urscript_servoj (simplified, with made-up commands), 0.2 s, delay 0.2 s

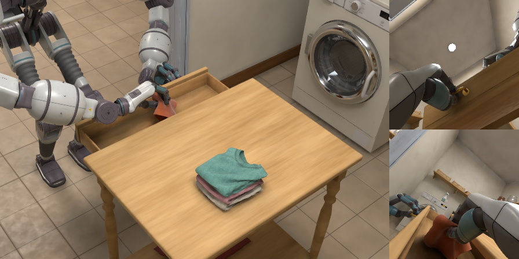R joints 125 35 -117 105 49 24 29, 669 140 795, 8 73 -68, 6 68 73, 3, tips 26 42 154, 29 68 155, 8 65 154. L joints 14 53 -30 118 -116 -71 137, 538 300 724, 100 1 0, 0 1 -100, 0, tips 20 -57 151, 30 -66 153, 5 -60 152. Torso joints 280. Base. Camera 1979 -774 2073, -58 47 -66, 61 79 3
right: servoj([2.1879, 0.6178, -2.0488, 1.8267, 0.8554, 0.4248, 0.5009])
right: rq_move(248)
right: set_thumb([0.026, 0.042, 0.154])
right: set_index([0.029, 0.068, 0.155])
right: set_middle([0.008, 0.065, 0.154])
left: servoj([0.2434, 0.9288, -0.5283, 2.0587, -2.0218, -1.2439, 2.3838])
left: rq_move(255)
left: set_thumb([0.020, -0.057, 0.151])
left: set_index([0.030, -0.066, 0.153])
left: set_middle([0.005, -0.060, 0.152])
set_torso([0.280])
set_base([0.000, 0.000, 0.0000])

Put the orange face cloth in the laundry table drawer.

right: servoj([2.1992, 0.6298, -2.0741, 1.8302, 0.8588, 0.4469, 0.4931])
right: rq_move(255)
right: set_thumb([0.026, 0.084, 0.136])
right: set_index([0.029, 0.041, 0.142])
right: set_middle([0.007, 0.052, 0.148])
left: servoj([0.2362, 0.9335, -0.5270, 2.0642, -2.0243, -1.2499, 2.3834])
left: set_thumb([0.026, -0.087, 0.135])
left: set_index([0.028, -0.045, 0.144])
left: set_middle([0.007, -0.055, 0.148])
